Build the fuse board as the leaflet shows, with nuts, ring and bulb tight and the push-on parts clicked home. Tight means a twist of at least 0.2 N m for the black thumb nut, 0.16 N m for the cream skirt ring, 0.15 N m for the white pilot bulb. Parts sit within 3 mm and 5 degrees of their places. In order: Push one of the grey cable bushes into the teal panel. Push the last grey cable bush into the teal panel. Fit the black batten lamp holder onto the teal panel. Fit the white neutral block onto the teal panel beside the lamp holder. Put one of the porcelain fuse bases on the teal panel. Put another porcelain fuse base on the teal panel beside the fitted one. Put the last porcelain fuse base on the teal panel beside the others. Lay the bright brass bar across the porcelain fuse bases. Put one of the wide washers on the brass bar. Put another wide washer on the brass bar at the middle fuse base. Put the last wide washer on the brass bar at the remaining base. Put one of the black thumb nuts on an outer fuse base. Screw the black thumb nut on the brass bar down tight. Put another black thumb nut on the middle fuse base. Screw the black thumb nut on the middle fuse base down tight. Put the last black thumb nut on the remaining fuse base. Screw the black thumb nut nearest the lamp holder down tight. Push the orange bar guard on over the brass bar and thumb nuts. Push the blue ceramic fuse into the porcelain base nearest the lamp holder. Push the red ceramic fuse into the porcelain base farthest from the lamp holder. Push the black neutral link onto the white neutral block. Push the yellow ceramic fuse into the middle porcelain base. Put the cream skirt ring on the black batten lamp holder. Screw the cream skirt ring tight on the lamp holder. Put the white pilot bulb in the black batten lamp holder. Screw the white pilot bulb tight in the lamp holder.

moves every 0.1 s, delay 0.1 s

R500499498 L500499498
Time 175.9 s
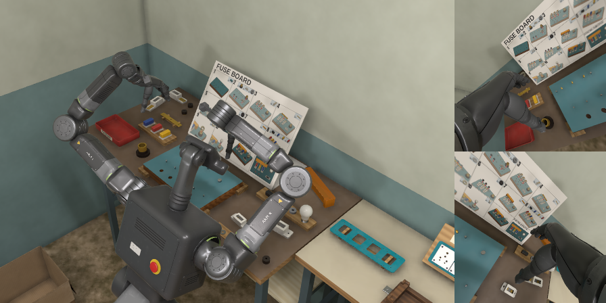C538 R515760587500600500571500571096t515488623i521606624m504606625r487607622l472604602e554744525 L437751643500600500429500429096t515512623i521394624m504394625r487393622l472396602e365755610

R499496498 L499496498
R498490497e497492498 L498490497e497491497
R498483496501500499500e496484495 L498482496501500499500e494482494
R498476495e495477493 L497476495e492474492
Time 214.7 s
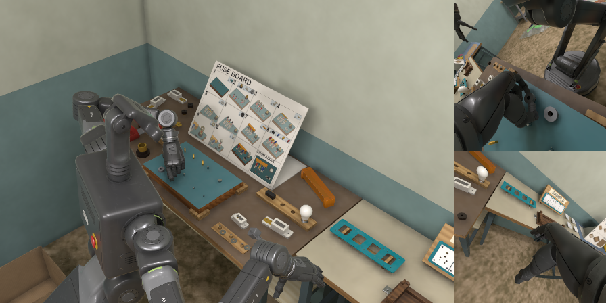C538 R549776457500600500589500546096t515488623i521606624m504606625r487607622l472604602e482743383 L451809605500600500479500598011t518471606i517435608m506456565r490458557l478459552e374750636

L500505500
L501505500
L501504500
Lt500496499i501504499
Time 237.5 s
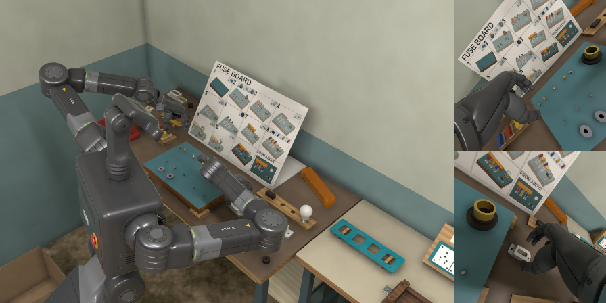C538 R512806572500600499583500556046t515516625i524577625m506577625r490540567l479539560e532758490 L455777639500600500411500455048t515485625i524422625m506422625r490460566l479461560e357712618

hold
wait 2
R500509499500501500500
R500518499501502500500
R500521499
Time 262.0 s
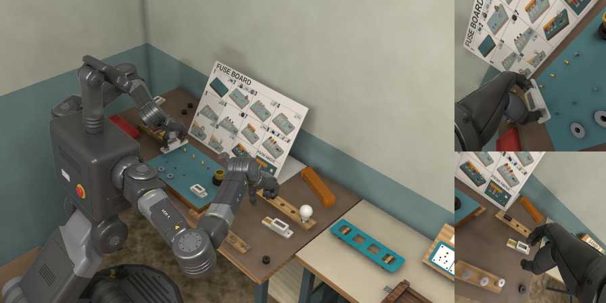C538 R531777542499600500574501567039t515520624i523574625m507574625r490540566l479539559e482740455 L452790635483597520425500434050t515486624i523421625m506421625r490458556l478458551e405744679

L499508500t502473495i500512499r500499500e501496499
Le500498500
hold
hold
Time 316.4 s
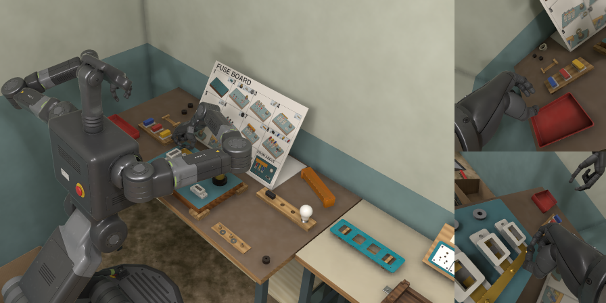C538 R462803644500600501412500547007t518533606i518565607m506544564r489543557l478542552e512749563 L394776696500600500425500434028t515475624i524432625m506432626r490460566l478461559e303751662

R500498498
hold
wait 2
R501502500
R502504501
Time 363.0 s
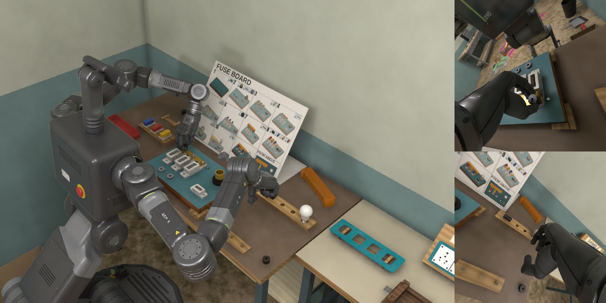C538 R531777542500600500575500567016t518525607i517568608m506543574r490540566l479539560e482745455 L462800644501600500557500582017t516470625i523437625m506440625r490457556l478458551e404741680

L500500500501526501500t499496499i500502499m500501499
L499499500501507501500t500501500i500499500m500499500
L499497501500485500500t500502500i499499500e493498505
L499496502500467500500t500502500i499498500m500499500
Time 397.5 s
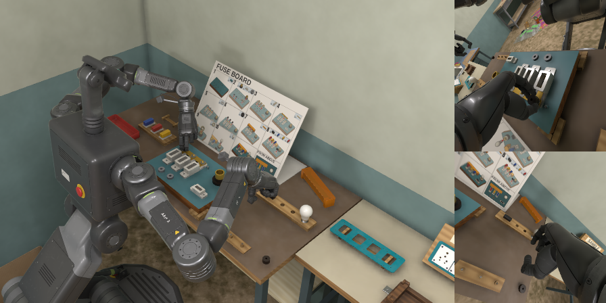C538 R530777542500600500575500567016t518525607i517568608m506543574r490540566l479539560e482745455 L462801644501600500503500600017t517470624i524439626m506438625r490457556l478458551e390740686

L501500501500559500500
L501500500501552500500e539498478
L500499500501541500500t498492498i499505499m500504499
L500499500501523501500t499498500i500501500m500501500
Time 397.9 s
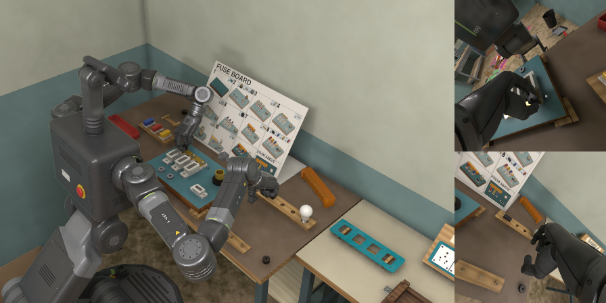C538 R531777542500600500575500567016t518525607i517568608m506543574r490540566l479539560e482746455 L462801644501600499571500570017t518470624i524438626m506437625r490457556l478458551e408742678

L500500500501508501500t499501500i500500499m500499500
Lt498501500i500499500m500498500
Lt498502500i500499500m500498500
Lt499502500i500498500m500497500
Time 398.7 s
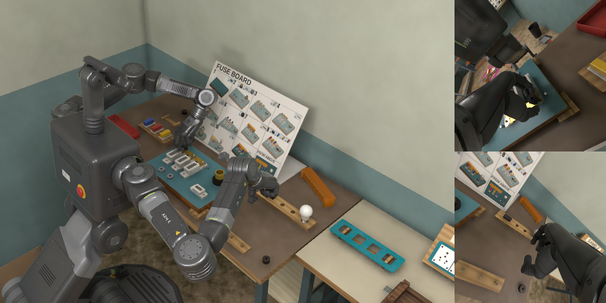C538 R531777542500600500575500567016t518525607i517568608m506543574r490540566l479539560e482746455 L463801644500600500580500560030t516476624i524430625m506433624r490457559l478460553e413742675

L499497500500481500500t499500500m500493501r500503504l500499504
L499496499500464499500i500501500m500494502r500501505l501501504e478497514
L498497500501450499500l501501504e465496520
L498498501500443500500r500500502
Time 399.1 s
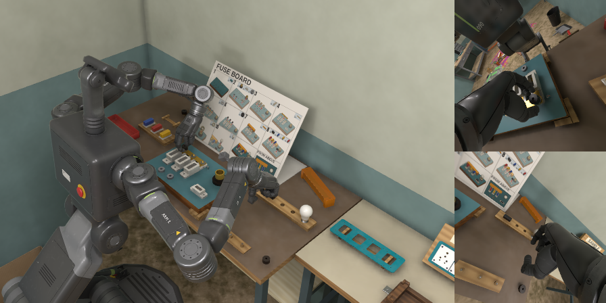C538 R531777542500600500575500567016t518525607i517568608m506543574r490540566l479539560e482746455 L463800644500600500555500584033t515476624i524430625m506427625r490460564l479461558e408742678

L498499502500440500500m500502500r500500501l500500501e451496521
L499499502500440499500i500499500m500504499
L499498501500441499500e451485513
L498498500499444499500
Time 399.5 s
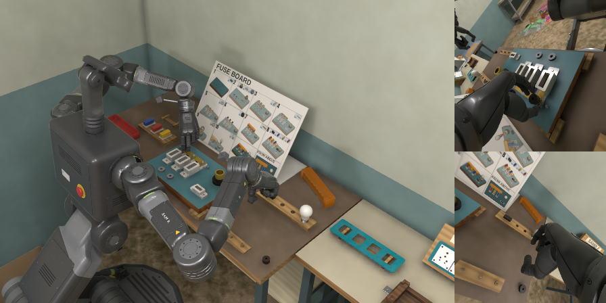C538 R530777542500600500575500567016t518525607i517568608m506543574r490540566l479539560e482745455 L463801645499600501485498599032t515476624i524431625m506428626r490460566l479461560e389740686

L498498500499453499500m500501500
L499498500500462498500e481474499
Re500501500 L499499501500467499500e492463494
L499499501500468500500
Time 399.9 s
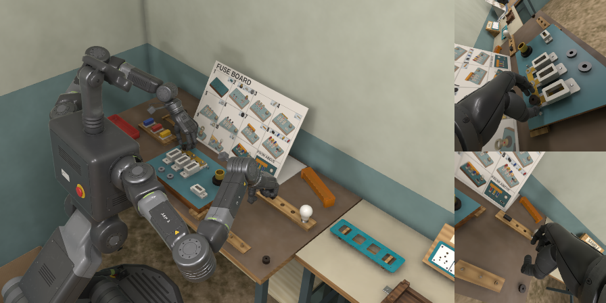C538 R530777542500600500575500567016t518525607i517568608m506543574r490540566l479539560e482745455 L463800645500600501422499563032t515476624i524430625m506430625r490460566l479461560e377731688

L498499500500470500500e501472492
L498499499500472500500
L499499500500473500500e501496499
L499499501500472500500
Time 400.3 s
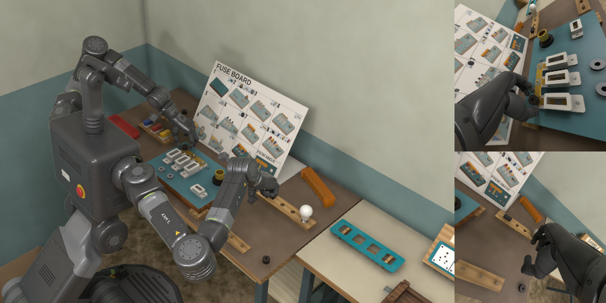C538 R531777542500600500575500567016t518525607i517568608m506543574r490540566l479539560e482746455 L462800644499600500403499526032t515476624i524430625m506430625r490460566l479461560e376719685

L499500501500466500500
L500499501500460499500
L500499500500455499500e528506496
L500499500500449500500
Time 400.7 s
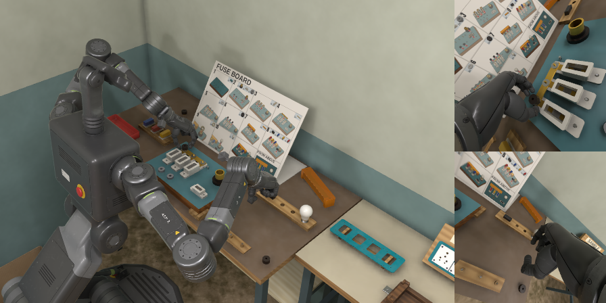C538 R530777542500600500575500567016t518525607i517568608m506543574r490540566l479539560e482746455 L462800645500600500403500477032t515476624i524430625m506430625r490460566l479461560e379722686

L500500499500443500500e554498483
L499502499501440500500
L499503499501442501500e556505475
L498503499500448501500
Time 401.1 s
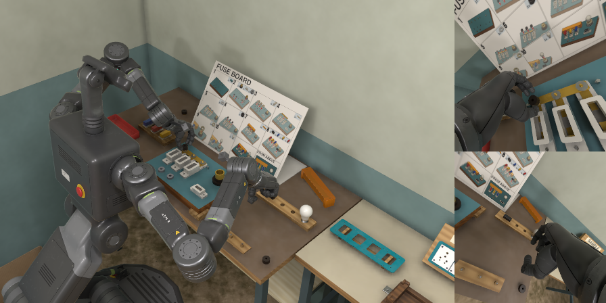C538 R531777542500600500575500567016t518525607i517568608m506543574r490540566l479539560e482745455 L462801644501600500449500414031t515475624i524430625m506430625r490460566l479461560e398723680

L498501499500459501500t500497500i500503500m500504500
L498500500500478501500t500496500i500504500m500505500
Lt500496500i500504500m500505500
Lt500496500i500505500m500505500
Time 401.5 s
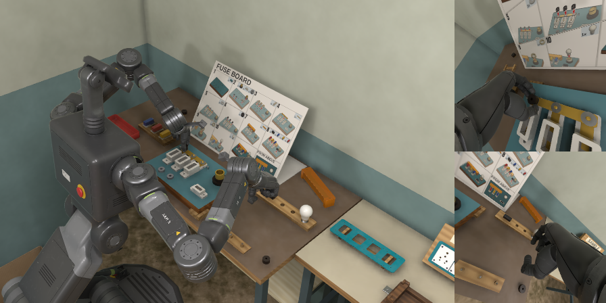C538 R531777542500600500575500567016t518525607i517568608m506543574r490540566l479539560e482746455 L462801644500600500493500400024t515473624i524433625m506434625r490460566l479461560e411726674

L499499500500505500500t500501500i500505500m500505500
L499500500500515500500i500505500m500505500e493495503
L499501500500527500500t500493498i499503499m500503498
L499501500500537500500t501482495i499507497m500507496r500500497l500499498
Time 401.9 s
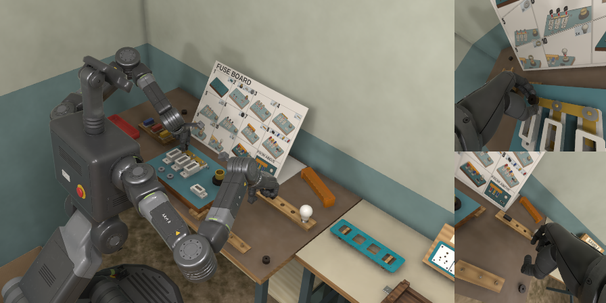C538 R530777542500600500575500567016t518525607i517568608m506543574r490540566l479539560e482746455 L462801644500600500485500401021t515473624i524437626m506438626r490460566l479461560e409725674

L499500500500543500500t502473490i498512495m499511494l501500497e467493515
L500500500500545500500t502474490i498514495r500500497l501499497
L500500500499545500500r500500497l501499498
L500500501499545500500t500475491i498515495r500500497l501500498e456501515
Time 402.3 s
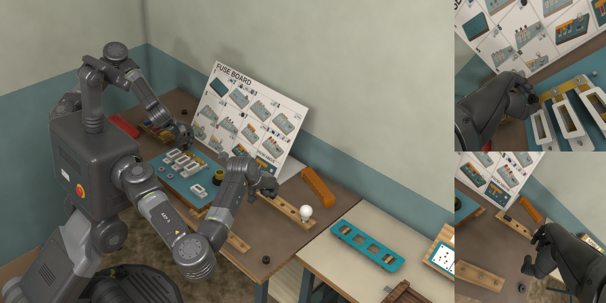C538 R530777542500600500575500567016t518525607i517568608m506543574r490540566l479539560e482745455 L462802644499600501428500430016t517469623i523436625m505440624r490460563l479460556e397723680

L500499500499546499500m501510496r500500497l500500498
L500500500500546499500m501509497r500500497l500500498e465495507
L500500499500544500500
L500500499499540500500t495475491r500499498l500499498e484495501
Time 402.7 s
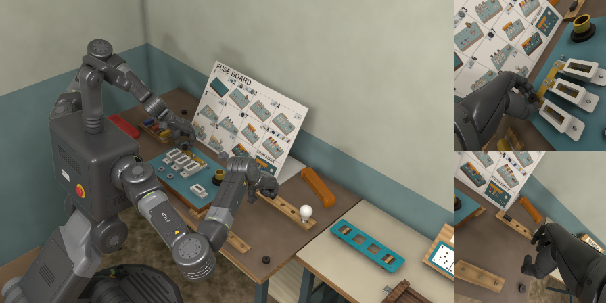C538 R530777542500600500575500567016t518525607i517568608m506543574r490540566l479539560e482745455 L462802645500600501401500487015t521469624i524436625m505442624r490460559l479460554e381723685

L500500498499531500500e490501502
L500499498499518499500t491476490m500507496r500499498l500499498
hold
hold
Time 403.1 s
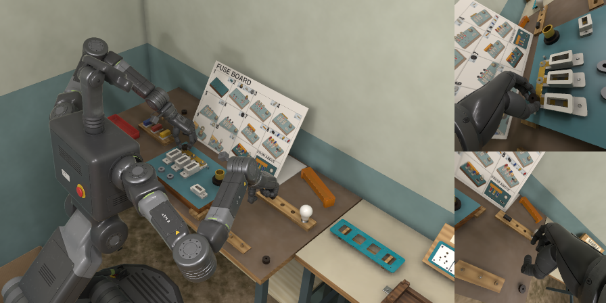C538 R530777542500600500575500567016t518525607i517568608m506543574r490540566l479539560e482746455 L462802645500600501403500523014t522468624i524436625m505443624r490459557l478459552e376721686

Lt489476490m501506497r500498499
L499499500500500500500
Lt488476490
hold
Lt487476490
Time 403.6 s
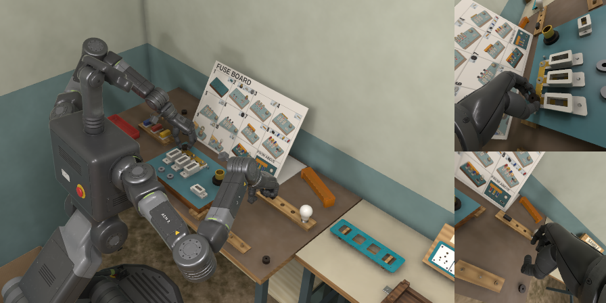C538 R530777542500600500575500567016t518525607i517568608m506543574r490540566l479539560e482746455 L462802645501600501403500523014t522468624i524435625m505442624r490457556l478459551e376721686

hold
L500499499t494488496i499508497m500503498
L500500498499502500500t501500500i500501500m500501500
Lt500501500i500499500m500499500
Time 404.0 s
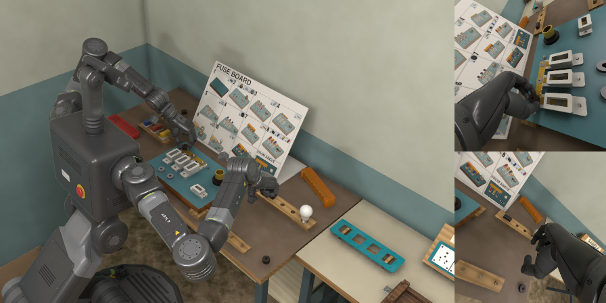C538 R530777542500600500575500567016t518525607i517568608m506543574r490540566l479539560e482746455 L462802645500600501403500522015t521468624i524435625m505442624r490457556l478459551e376721686

Lt500501500i500498500m500498500
L499500498500500501500t499501500i500497500m500496500
Lt499502500i500497500
Lt496506500i500496500m501489501r500500503l500500502
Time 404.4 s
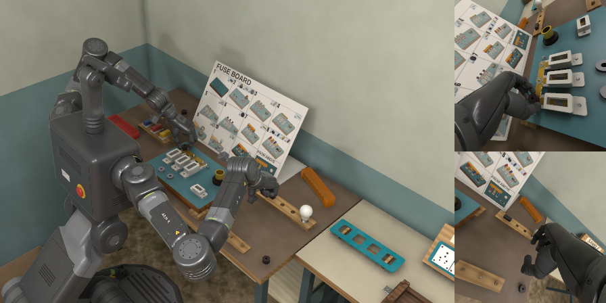C538 R530777542500600500575500567016t518525607i517568608m506543574r490540566l479539560e482746455 L462802645500600500403500524019t523471624i524433625m505441624r490457556l478459551e376721686

Lt494506500i500498500m501489501r500501504l500501503
Lt495503500m501492501r500502507l501502506
L499499501t496501500m501498500
Lm501501500r499499503l500500503
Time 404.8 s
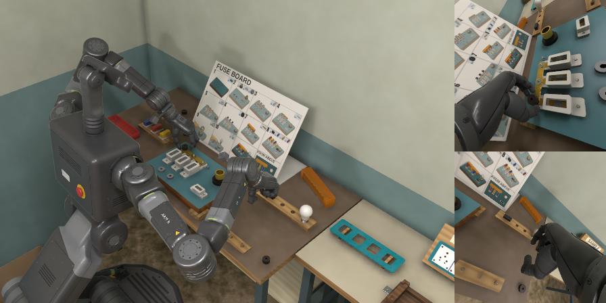C538 R531777542500600500575500567016t518525607i517568608m506543574r490540566l479539560e482746455 L462802644500600500403500524032t517477624i524430625m506429625r490459560l478460555e376721686

Rt500500501i500501502m500500501 Lr500500502l500500502
Rt500494508i500508510m499501512 Lr500500502l500500502
Rt500481516i501522517m498515535
Rt499470515i505528513m499537546 Lr500501501
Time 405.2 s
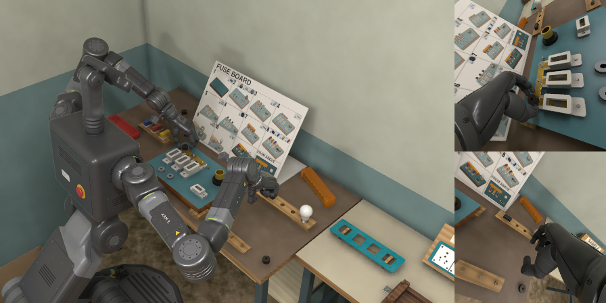C538 R530777542500600500575500567022t518522613i517574616m506543583r490540566l479539560e482746455 L462802644500600500403499524032t515477624i524430625m507430625r490459565l478461559e376721686

Rt498471507i505525504m501557535 Lr500501501
Ri505513499m502546515
Rt498492498i503506499m501527501
Rt499497499
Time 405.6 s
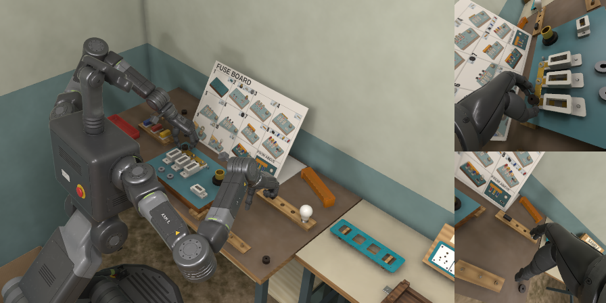C538 R530777542500600500575500567096t516490624i523604624m506601626r490540566l479539560e482746455 L462802645500600500403499524032t515477624i524430625m507430625r490460566l478461559e376721686

hold
Rt500502501i500498501m500499500
R500501497500497499500t500511501i500490501m500493500 L499493501
R500505492500492499500t500516501i500486501m500487500 L499483501
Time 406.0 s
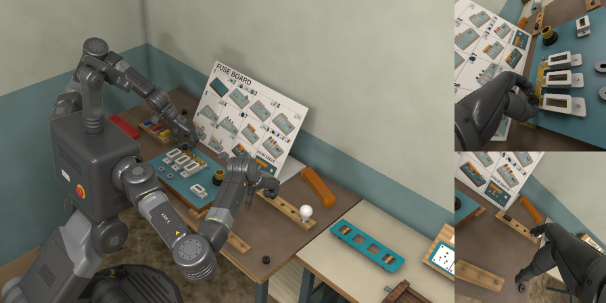C538 R531777542500600500574500567096t515489623i524604625m506605625r490540566l479539560e482746455 L462802645499600500403499524032t515477624i524430625m507430625r490460566l478461559e376721686

R501510485500485500500t500513501i500488500m500487501 L494475504500498499500
R503514479500479500500i500490499m500487500 L486473508500495500500
R504518472500473500500i500489500m500488500 L476475516500491500500e464489498
R504521468500468500500t500501498i500488500m500488500 L466480524500487500500e452503500
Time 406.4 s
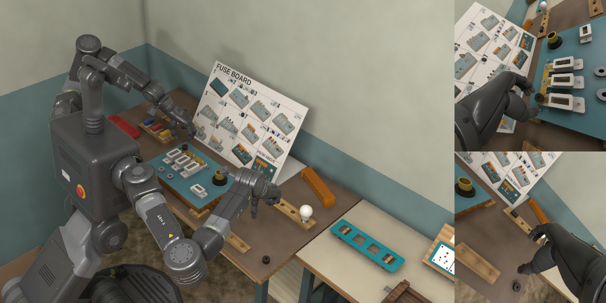C538 R532782535500600500556500583068t515505626i524587625m506588625r490540566l479539560e476746452 L459792647500600501402500519032t515477624i524430625m507430625r490460566l479461559e371718685

R505523465500465500500t500507499i500487500m500488500 L458485531499483500500e441516500
R506524465500463500500t500509500i500495500m500490500 L455489533499482500500
R506525467500465499500t500511500i500495500m500495500 L455490534500482500500e440525492
R506526470500468499500t500511500m500497500 L455491533500482501500e442531489
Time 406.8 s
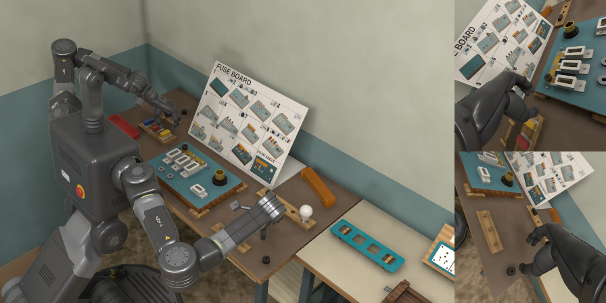C538 R534792520499600500511500599048t515512625i524575625m506574625r490540566l479539560e473748450 L442786659501600500400501496032t515477624i524430625m507430625r490460566l479461559e348722685

R504526476499475499500t500501500m500498500e512504505 L454491534500482501500e446530483
R503525484499483500500t500504499i500496499m500495499r500500497l500500498 L454491535500482501500e450531480
R501522492499491500500t500504500i500499500m501500500r500499500l500499500 L454491534500482501500
R501518498t500505500i500499500m500499500r500500499l501500500 L454491535500481501500
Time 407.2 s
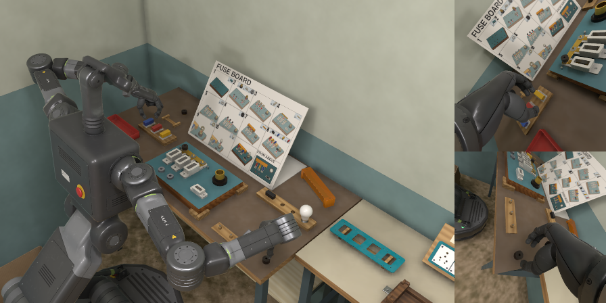C538 R535801512500600500481500598038t515518625i524571625m506571625r490540565l479539559e476749452 L426783671501600500404501474032t515477624i524430625m507430625r490460566l479461559e325734679

R500511501t500501500i500502500m500502500r500500501l500500501 L455491534501482501500
R500505501t500501500m500501500 L455491534500482501500
Ri500501500 L458492532500483501500
L462492530500484501500
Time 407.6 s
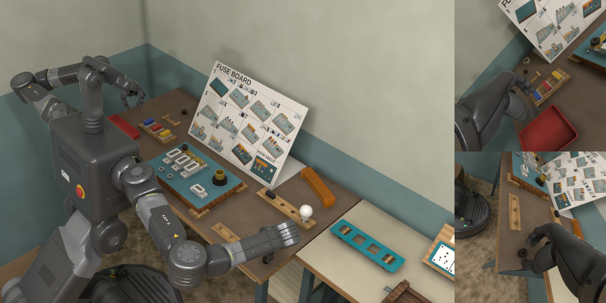C538 R535807511500600500478500598035t515522624i524572625m506571625r490540566l479539559e478749453 L405778686501600500415501447032t515477624i524430625m507430625r490460566l479461559e310749669

L470494524500488501500e491518487
Rt500499500 L479496518500491501500
L489497510501495501500
hold
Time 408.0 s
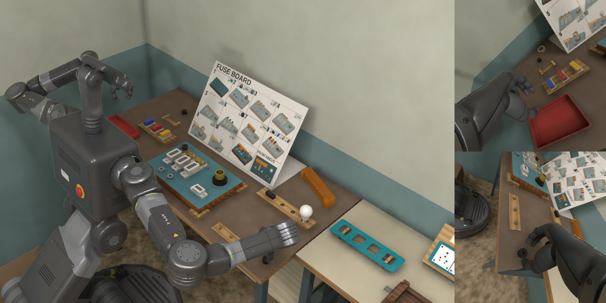C538 R535807511500600500479500598035t515522624i524572625m506572625r490540566l478539560e478749453 L394776695501600500425500434032t515477624i524430625m507430625r490460566l479461559e305757663

hold
hold
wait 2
R501500501 L501501502
R502500502 L502501502
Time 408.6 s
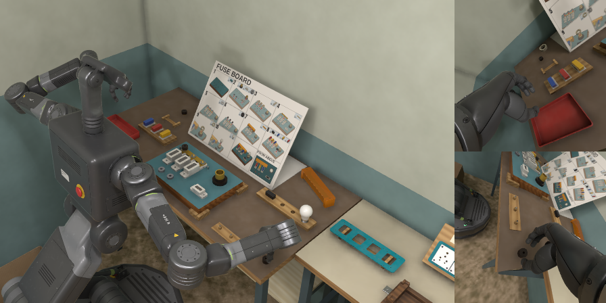C538 R535807511500600500479500598035t515521624i524572625m506572625r490540566l478539560e478749453 L394776695500600501425501433032t515477624i524430625m507430625r490460566l479461559e304757662

hold
hold
hold
R500508502 L500500501
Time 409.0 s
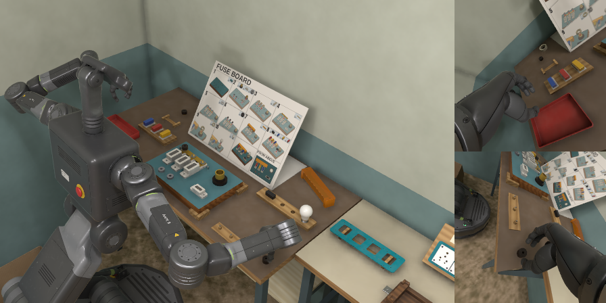C538 R536807511500600500479500598035t515521624i524572625m506572625r490540566l478539560e478749453 L394776695500600501425500433032t515477624i524430625m507430625r490460566l479461559e305757663

R500516503
R500519503
R500516502t500503500i500498500m500498500
R501509501501501500500t500505500i500496500m500496500
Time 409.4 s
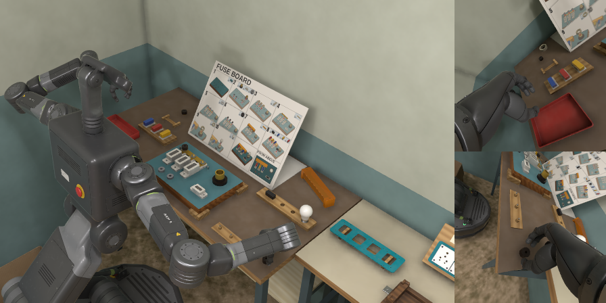C538 R535812512500600500479500598035t515521624i524572625m506572625r490540566l478539560e479748453 L394776695500600501425500433032t515477624i524430625m507430625r490460566l479461559e304757662

Rt500505500m500496500
Rt500505500i500496500m500496500
R500499501500499500500t500504500i500496500m500496500
Rt500504500i500496500m500496500
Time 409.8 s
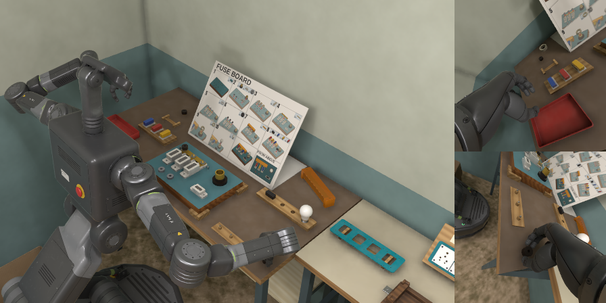C538 R536815512500600501479499598025t515527624i524567625m506567625r490540566l478539560e479748453 L394776695500600501425500433032t515477624i524430625m507430625r490460566l479461559e304757662

Rt500504500i500496500m500495500
Rt500499500i500501500m500495500
Rt500504499i499499500m500499500
Rt501510497i499496499m500498498r500501498l500500498
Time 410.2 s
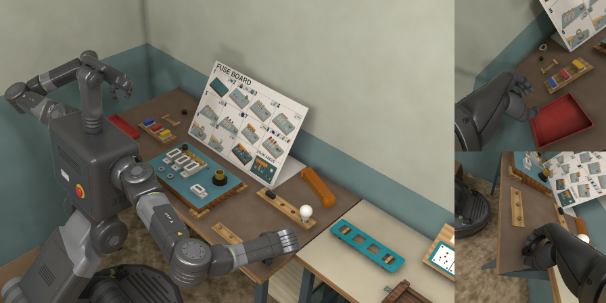C538 R535814512500600501479499598021t515528625i524565625m506563626r490540566l478539560e479748454 L394776695500600501425500433032t515477624i524430625m507430625r490460566l479461559e304757662

Rt501512497m500498498r500500497l501500497
Rt500508498r500500497
Rt500509498m499496499r500500497l501501497
Ri499495499r500500497
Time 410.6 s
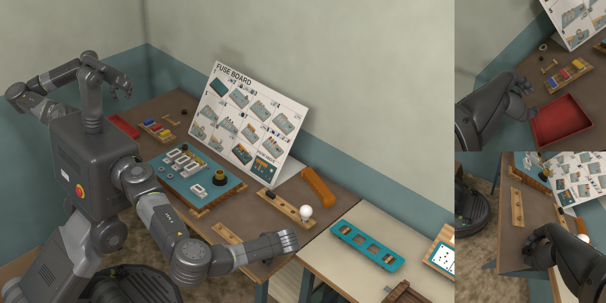C538 R535815512500600501479499598019t515530624i524565625m507564625r490540563l479539557e479748454 L394776695500600501425500433032t515477624i524430625m507430625r490460566l479461559e304757662

R500493501t501510497i499494498m500495498r500500497l500501498
R500482501r500500497l500500498
R499471503499499500500t501511497m500494498l500500498
R497464506499497500500r500501498l500501498e498503499
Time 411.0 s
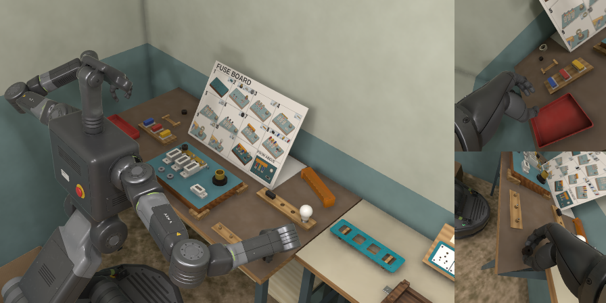C538 R535810512500600501478499598018t515530624i523564625m506563625r490540559l479540554e479748453 L394776695500600501425500433032t515477624i524430625m507430625r490460566l479461559e304757662

R494462512500494500500t501512497r500501498l500501498
R491464518500491500500i499494499
R486470528500486500500t501514496i499493498r500501499l500501499
R481480538500480500500i499492498m500494497
